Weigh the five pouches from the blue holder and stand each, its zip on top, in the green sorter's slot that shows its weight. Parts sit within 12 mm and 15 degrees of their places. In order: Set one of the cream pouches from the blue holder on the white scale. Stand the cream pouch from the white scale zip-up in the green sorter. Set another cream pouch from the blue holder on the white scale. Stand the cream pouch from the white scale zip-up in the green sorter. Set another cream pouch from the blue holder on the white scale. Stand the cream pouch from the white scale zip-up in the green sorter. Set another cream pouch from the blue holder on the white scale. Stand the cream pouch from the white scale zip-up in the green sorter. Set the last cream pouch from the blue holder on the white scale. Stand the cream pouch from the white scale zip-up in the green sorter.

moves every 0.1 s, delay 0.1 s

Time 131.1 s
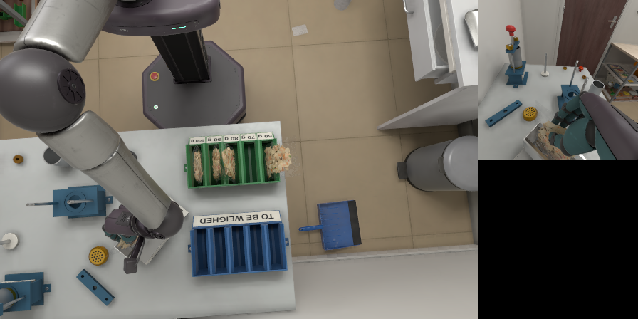C584 R429710222483588456406499535006t515536625i521559625m504557625r487557622l472559609e443594283

hold
hold
hold
R500498501
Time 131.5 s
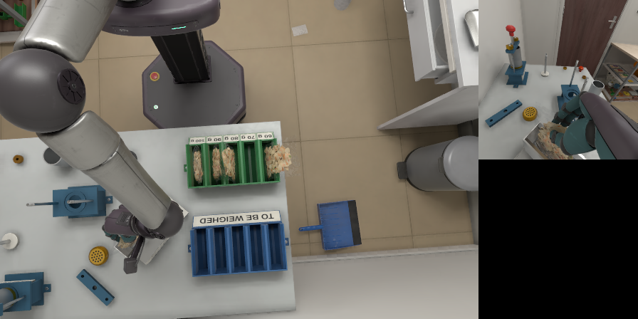C584 R429710222483588456406499535002t515540624i521557625m504556625r487552622l472554609e443594283

R500496501
R500493501
R500489501
R500481501
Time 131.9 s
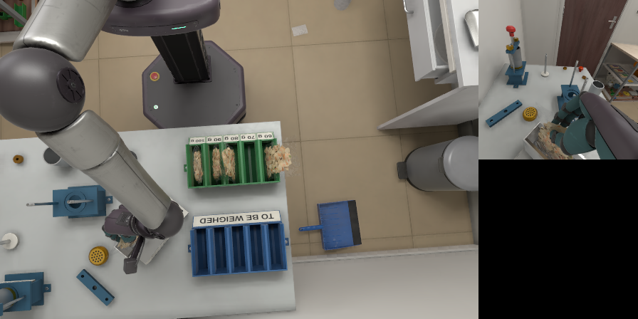C584 R429710222483588456406499535001t515540624i521557625m504556625r487552622l472554609e443593283

R501472502
R501461503
R502453503
R502452503
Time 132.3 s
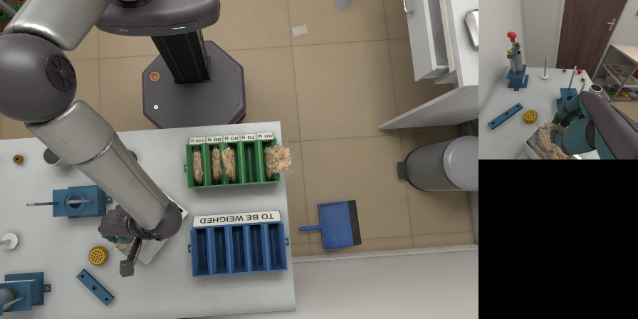C584 R430702222483588456406499534001t515540624i521557625m504556625r487552622l472554609e442588286

R502457503
R501467503
R500477502
R500486501
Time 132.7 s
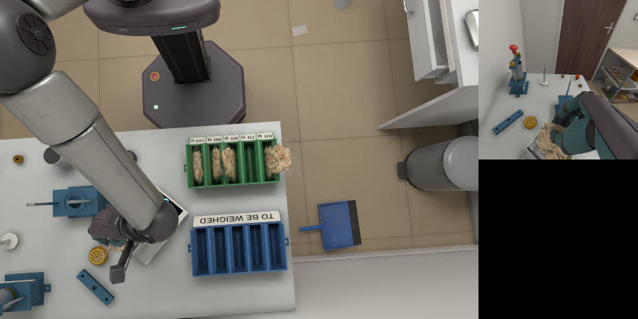C584 R431690223484588456406500534001t515540624i521557625m504556625r487552622l472554609e441579291

hold
R500497501
hold
hold
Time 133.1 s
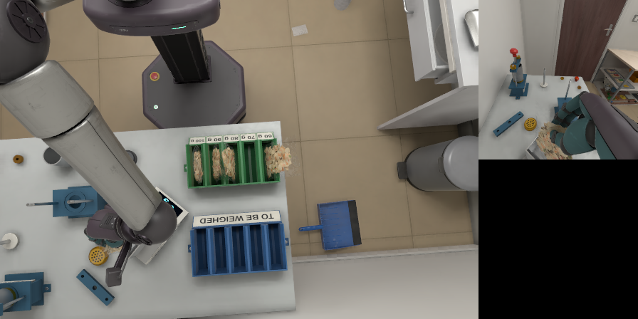C584 R431685223483588456406499535001t515540624i521557625m504556625r487552622l472554609e441577293

R503493503500499500500
R507486506500498500500
R514472510500496500500
R521459516500493500500
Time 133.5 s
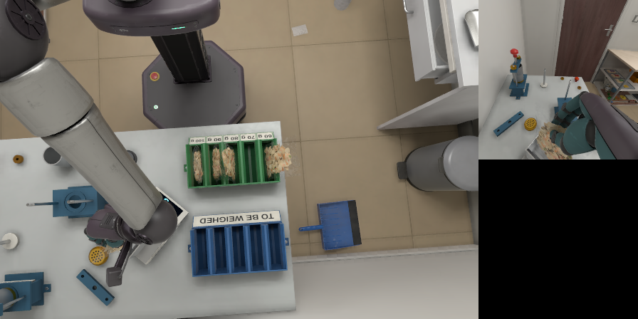C584 R431684223484588456406499534001t515540624i521557625m504556625r487552622l472554609e441575293

R530450522500490500500
R539449527500487500500
R548457533500485500500
R554469537500483500500
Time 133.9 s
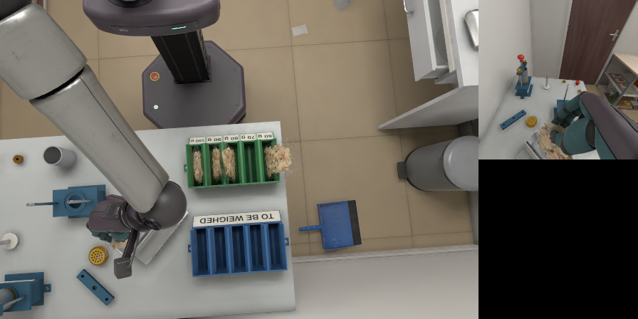C584 R440670229488588455403499525001t515540624i521557625m504556625r487552622l472554609e443565303

R559482540500481500500
R561491542500480500500
R562497542500480500500
R562499543500480499500
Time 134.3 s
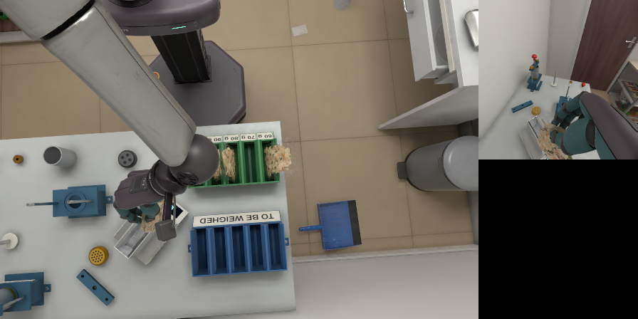C584 R459662241497588453400499505001t515540624i521557625m504556625r487552622l472554609e448556313

R562499542500480499500
R562499543501480499500
R561499542501480500500
R561501542500480500500
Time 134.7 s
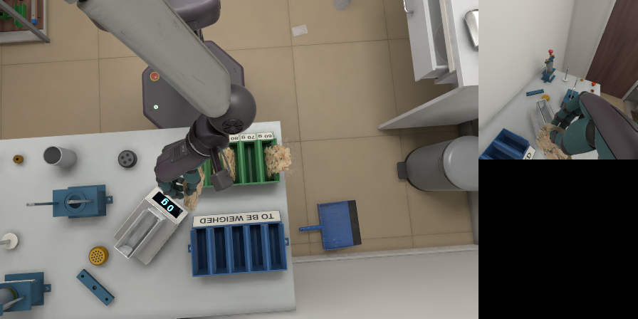C584 R479662254507588454401500484001t515540624i521557625m504556625r487552622l472554609e453553318

R558507539500481500500
R553515536500483500500
R544529531500485500500
R536543526500488500500
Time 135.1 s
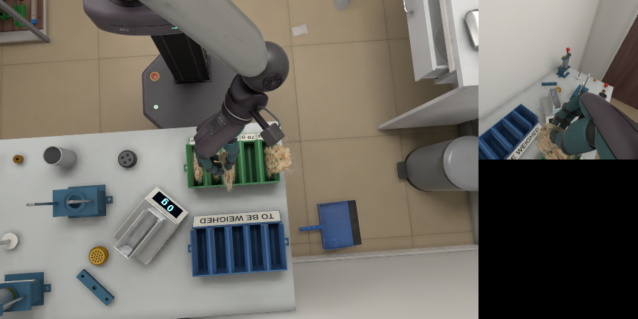C584 R498664266516589456407499464001t515540624i521557625m504556625r487552622l472554609e460554318

R527555520500491499500
R519561514500493499500
R511557509
R505548506
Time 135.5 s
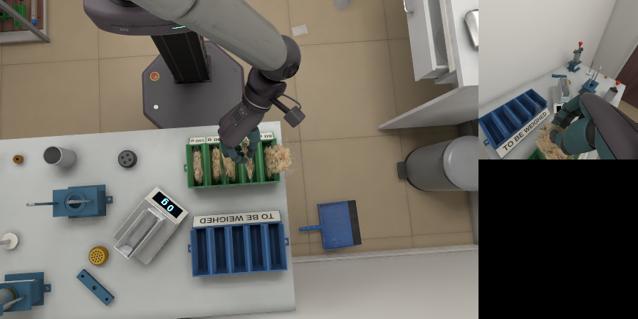C584 R509680273521588459412499453001t515540624i521557625m504556625r487552622l472554609e472563309

R501532504
R499519502
hold
hold
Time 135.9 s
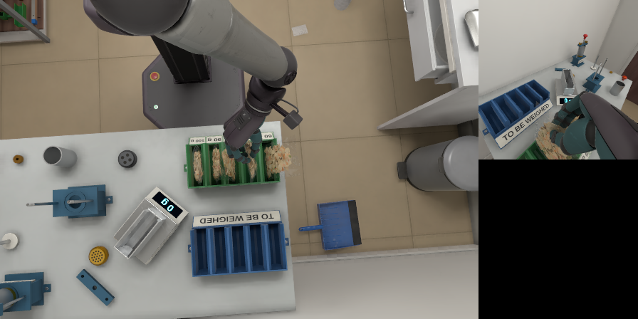C584 R510692274522588459413500451001t515540624i521557625m504556625r487552622l472554609e479572303

hold
hold
hold
hold
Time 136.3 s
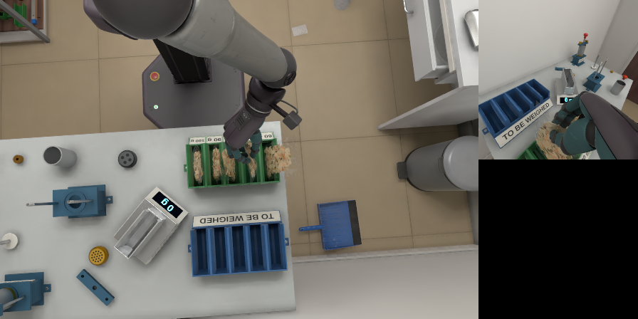C584 R510693274523588459413500452001t515540624i521557625m504556625r487552622l472554609e479573303

hold
hold
hold
hold
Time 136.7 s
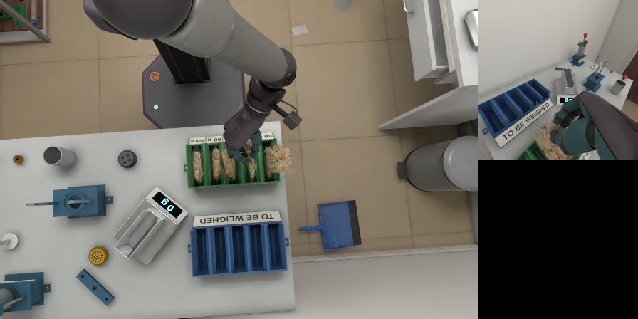C584 R510693274522588459413500452001t515540624i521557625m504556625r487552622l472554609e479573303

hold
hold
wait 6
R498500502
R498500503
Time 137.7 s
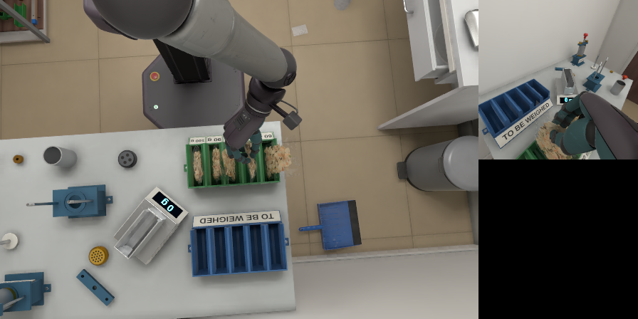C584 R510693274522588459413500452001t515540624i521557625m504556625r487552622l472554609e479573303

R499500504
R499500505
R499504506
R499510506500501500500
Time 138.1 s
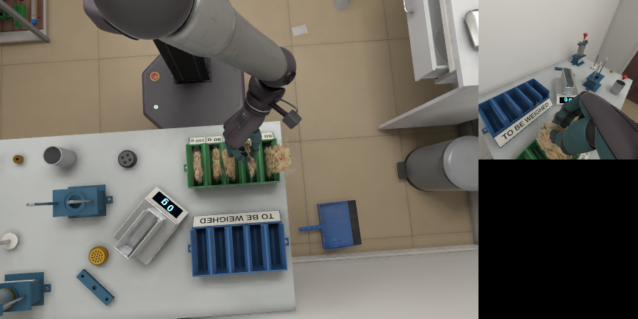C584 R510693275522588459413500452001t515540624i521557625m504556625r487552622l472554609e480573303

R499515504
R499518503
R499519502
R499518501
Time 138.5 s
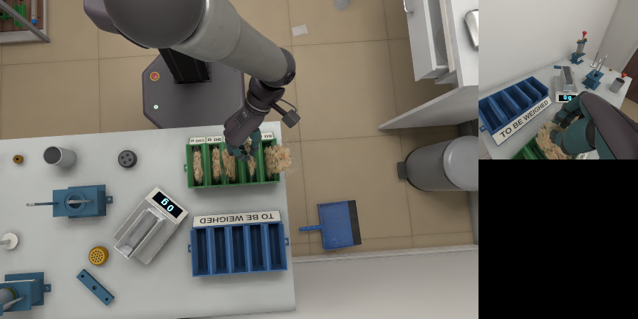C584 R510697276522588459412500452001t515540624i521557625m504556625r487552622l472554609e482577301

R499518501
R499517500
R499517500
R499518501
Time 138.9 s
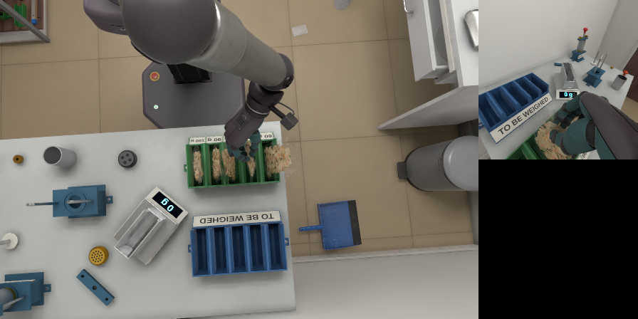C584 R510704276522588459412500452001t515540624i521557625m504556625r487552622l472554609e485582299

R500522501
R502527501
R503529501t500504499
R503528501
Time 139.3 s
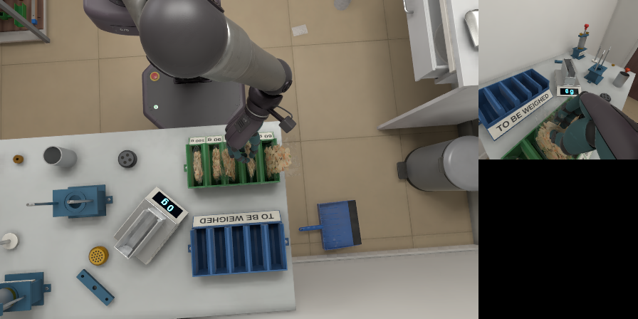C584 R511710276522588459412500452001t515540624i521557625m504556625r487552622l472554609e488588297

R502522501
R501515501m500498500
Rt500501499i499500500m500501500r500502500l500502500
Rt500495500i500503500m500504500r500506500l500506500
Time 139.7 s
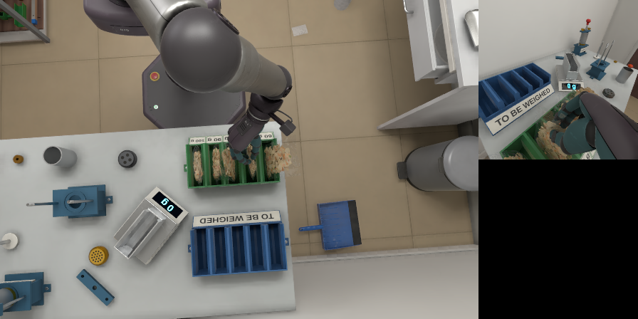C584 R512718276522588459412500452001t515540624i521557625m504556625r487552622l472554609e492595296

Rt500492501i500505501m500506501r500509500l501507500
Rt500492501m500505501l500507500
Rl500505500
Rt500498500m500501500r500502500
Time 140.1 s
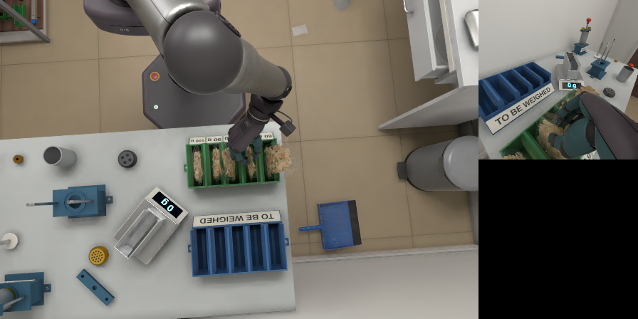C584 R512719276522588459412500452012t515533624i521561626m504561626r487561622l473562609e492596295

hold
hold
R501499501
R503499501
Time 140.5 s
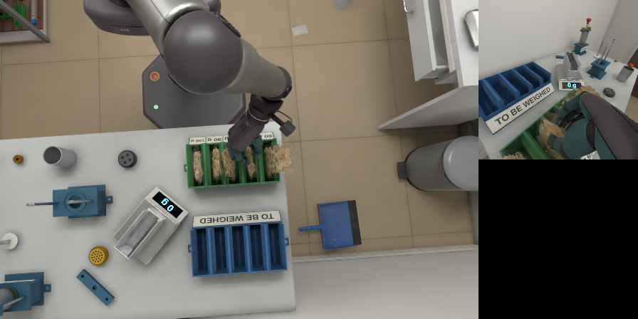C584 R512719276522588459412500452015t515532624i521562626m504562626r487563622l472564609e492596295

R505499501
R507499501
R507500501
R506500501
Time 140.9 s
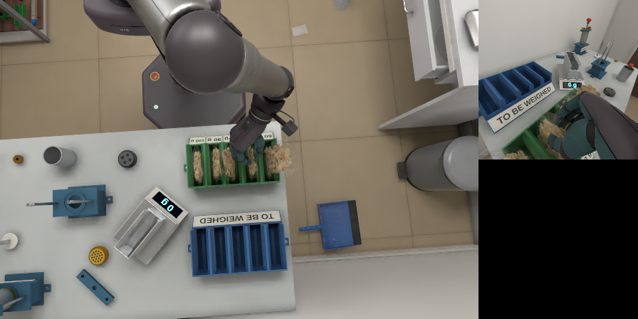C584 R513719276522588459412500452015t515532624i521562626m504562626r487563622l472564609e493596296

hold
hold
R500499501
hold
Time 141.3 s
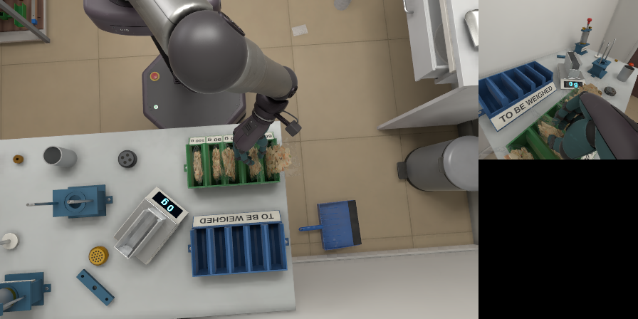C584 R515719276522588459412500452015t515532624i521562626m504562626r487563622l472564609e493596296

hold
R500494501
R501489501
R502479502
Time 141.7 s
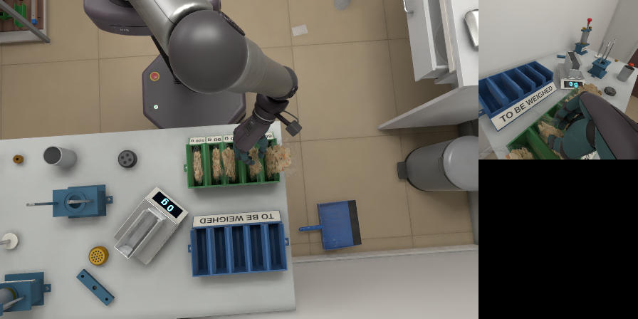C584 R515719276522588459412500452015t515532624i521562626m504562626r487563622l472564609e493596296

R503471502
R503463501
R503460501
R506462501500501500500
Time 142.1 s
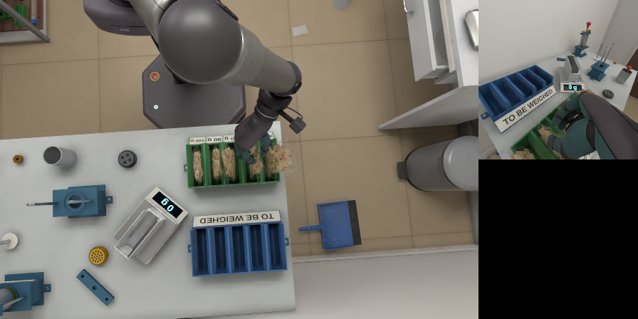C584 R517711276522588459412500452015t515532624i521562626m504562626r487563622l472564609e491590298

R513467501500503500500t500505500i500496500m500495500r500495500l500495500
R528476500499508500500t500505499i500497499m500498499r500493500l500493500
R544484500499512500500t500504500i500496500m500496500r500496500l500497500
R558492500498516499500t500503499i500497499m500499499r500494500l501495500
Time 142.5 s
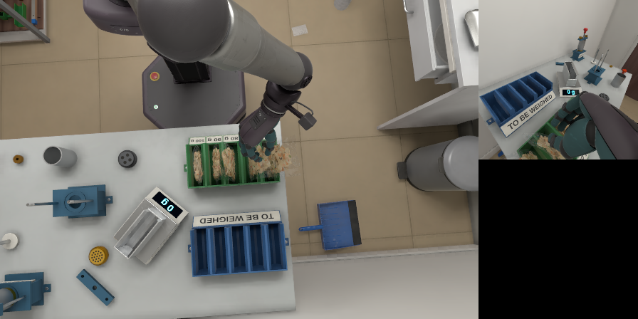C584 R520701276521588458411500455009t515535624i521559626m504559625r487559622l472560609e489582301

R567498501498518499500t500500501i500499500m500498500r500501500l500501500
R570503501498519499500t500503499i500498499
R568508501498518499500t500498500i500501500m500501500
R557516501499515499500t500499500m500500501
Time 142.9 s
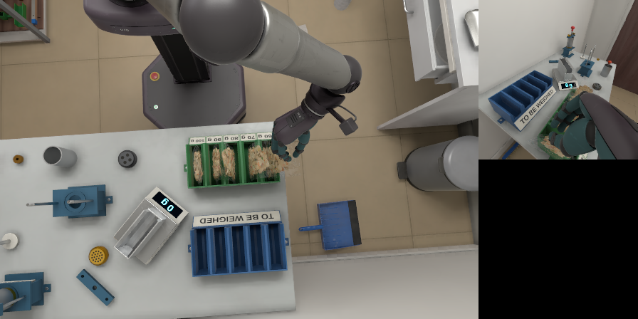C584 R540699276513587453404499472005t515537624i521557625m504557625r487557622l472559609e500591303

R542525501499512499500m500500501
R524534501m500499500
R508540501
R491534500499501500500
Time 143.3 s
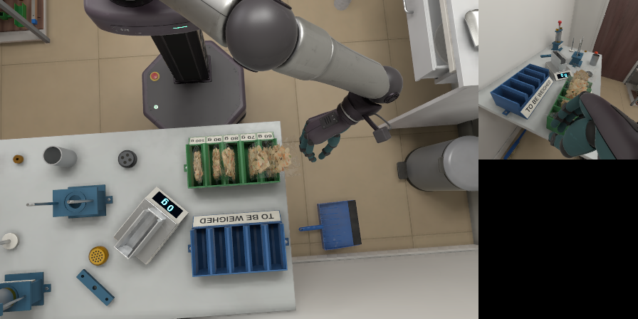C584 R555706276506587451401500487006t515536624i521557625m504557626r487558622l472560609e511607307

R477525499
R467513498
R462504498
R465499499
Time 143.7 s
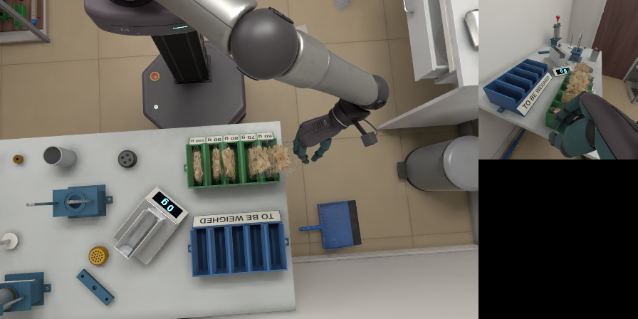C584 R551715275505587450401499488006t515536624i521557625m504557625r487558622l472560609e511612306

R470497499
R475498499
R478498499
R481498500
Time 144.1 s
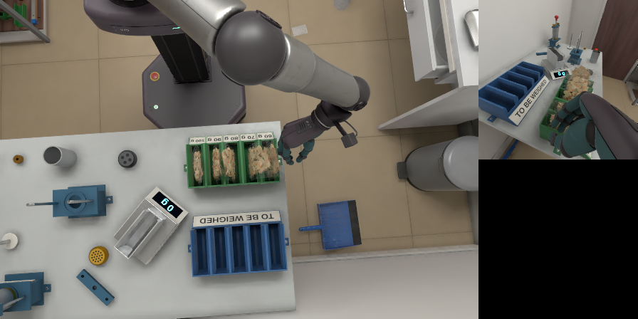C584 R541715274506587450401500487006t515536624i521557625m504557625r487558622l472560609e507607302

R484498500
R486498500
R488499500
R489499500
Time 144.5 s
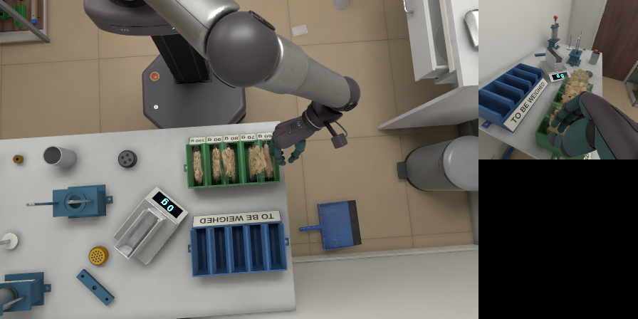C584 R536715274506587450401500487006t515536624i521557625m504557625r487558622l472560609e504605301

R491499501
R493499501
hold
hold
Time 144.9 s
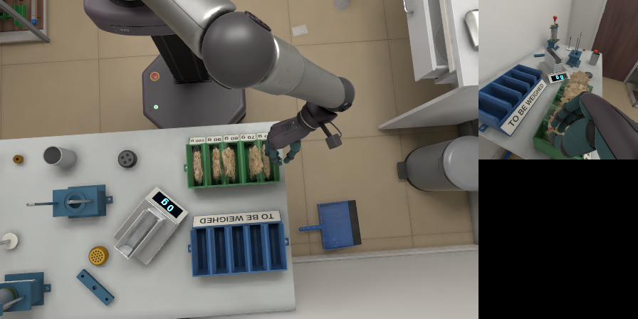C584 R533715274506587450401499488006t515536624i521557625m504557625r487558622l472560609e503604300

hold
hold
R502499501
R506498501
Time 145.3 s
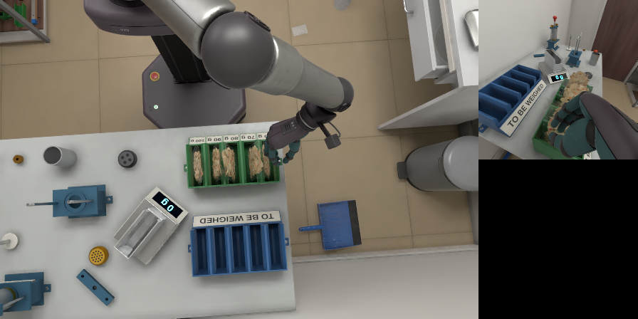C584 R533715274506587450401499488006t515536624i521557625m504557625r487558622l472560609e503604300

R509498502
R511497502
R510495502
R509491501
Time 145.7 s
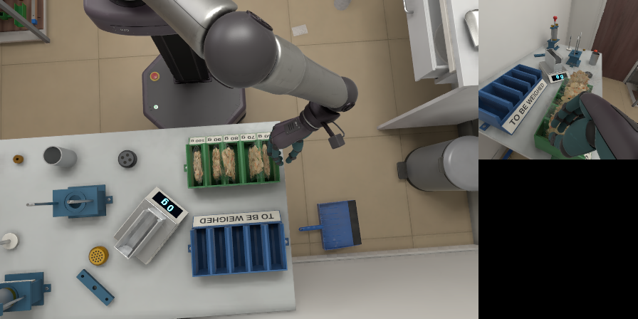C584 R535715274506587450401499488006t515536624i521557625m504557625r487558622l472560609e504604301

R506485501
R504478501
R503470501
R500463501
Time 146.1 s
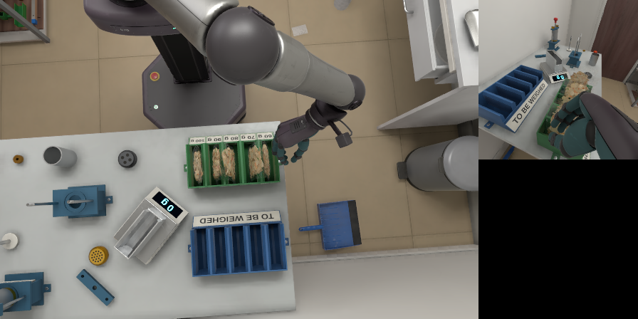C584 R538711274506587451401499488006t515536624i521557625m504557625r487558622l472560609e504603301

R491462502500498500500
R478465503500495500500t500494500i500506500m500507500r500507500l501507500
R460472504500492500500t500488500i500512500m500512500r500509499l500511500
R444478506500489500500m500511500r500510500l500509500
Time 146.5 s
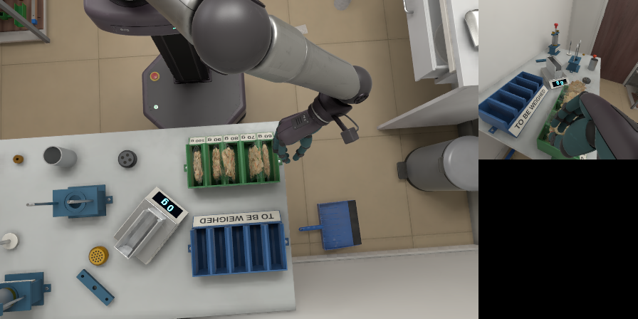C584 R536700274507587451401499486009t515535624i521559625m504558625r487559622l472561609e500593302

R433484507500488500500l500506500
R430488507500487500500
R435491507500488500500
R443493507500489500500
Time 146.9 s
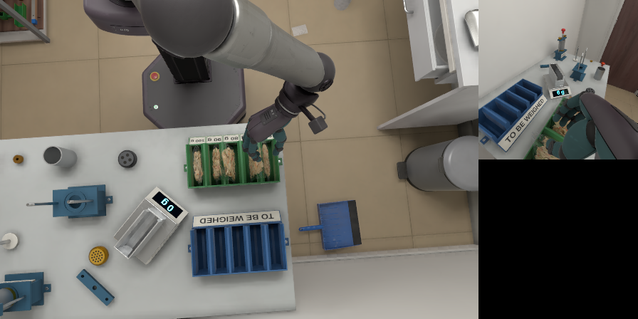C584 R518694276513587452404500473030t515524624i521569625m504569625r487569622l472572609e487580302

R457495506500492500500
R470496504500495500500
R483498503
hold
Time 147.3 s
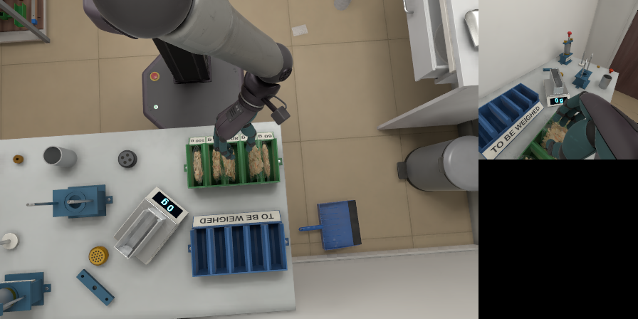C584 R504693277518586453407500464030t515524624i521569625m504569625r487569622l472572609e479573303

R496499501
hold
hold
hold
R503500500500501500500t500494500i500506500m500507500r500507500l500506500
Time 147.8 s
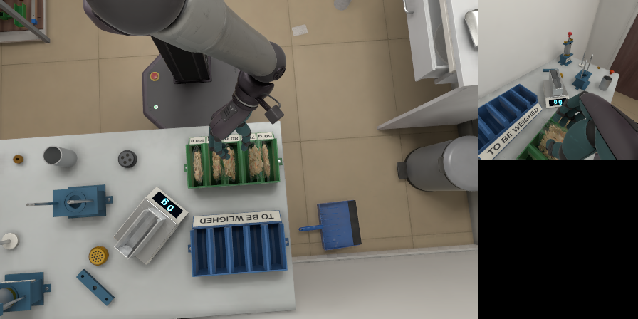C584 R501692278518587454407500463030t515524624i521569625m504569625r487569622l472572609e478572303

R508502499500503500500t500491500i500509500m500509500r500510500l500509500
R518506498500507500500
R528510496500511500500
R538514495500515500500
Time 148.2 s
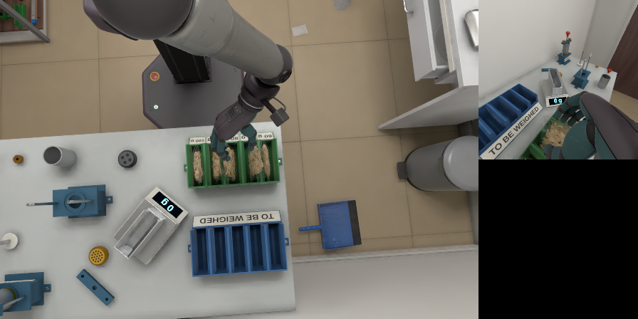C584 R505693277516587453406500467047t515516624i521578625m504578625r487579622l472580610e479573303

R543519494500517500500
R537525495500516500500
R527531497500512500500
R515534499
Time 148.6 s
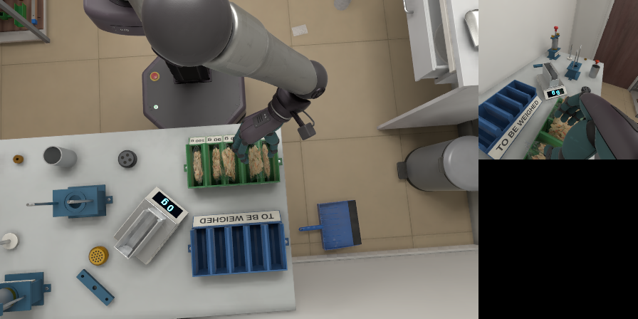C584 R517700275508587451401499484048t515515624i521578625m504578625r487579622l472581609e489584300

R506536500
R501533501
R498529501
R496520501
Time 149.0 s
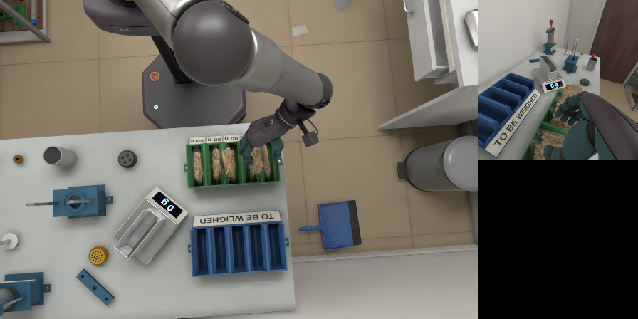C584 R519711274505587450401499488048t515515624i521578625m504578625r487579622l472581609e495595298

R494511501
R492504500
R492501500
hold
